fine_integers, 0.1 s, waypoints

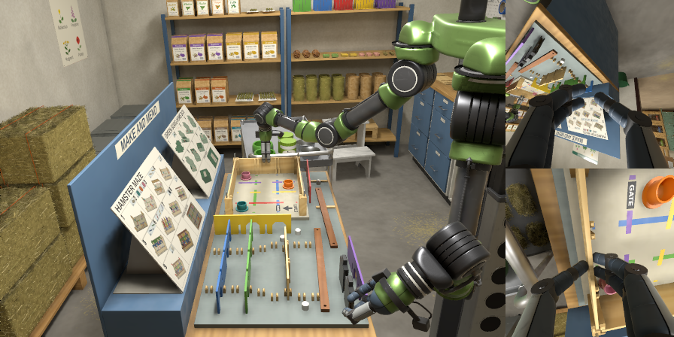R 546 -683 966, 0 13 -99, 4 99 13, 4, tips 0 -10 145, 12 11 146, -12 11 146. L 405 466 1119, 46 -50 -73, 67 74 -8, 13, tips 0 15 146, 12 -14 146, -12 -15 147. Base. Camera 581 1106 1710, 2 -91 -40, -100 0 -4
54598,-68274,96551,-641,-31297,-2038,422,0,-1028,14458,1152,1108,14629,-1151,1099,14644,40525,46595,111892,8478,22859,-4320,1252,0,1522,14550,1152,-1429,14643,-1152,-1452,14673,0,0,0

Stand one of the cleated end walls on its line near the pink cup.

54618,-68337,96505,-631,-31313,-2212,776,0,-1243,14377,1151,1237,14530,-1152,1229,14546,40528,46622,111887,8469,22841,-4336,1306,0,1514,14531,1151,-1530,14677,-1151,-1486,14685,24,5,-1
